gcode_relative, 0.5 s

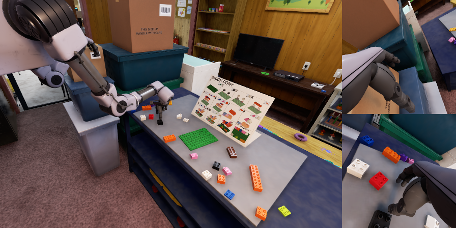R 558 -218 35, 0 0 -100, 70 71 0, 57, tips 15 11 124, 24 83 126, 5 83 126, -11 40 66, -27 38 60. L 470 275 352, 0 0 -100, -100 0 0, 96, tips 15 12 123, 26 -105 124, 5 -106 125, -16 -106 122, -40 -102 103. Base. Camera -218 -749 642, 73 42 -53, 52 -85 5

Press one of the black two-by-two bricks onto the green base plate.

T1 G91 G1 X-0.3 Y-0.3 Z23.2 A0.0 B0.0 C0.0 S57.9
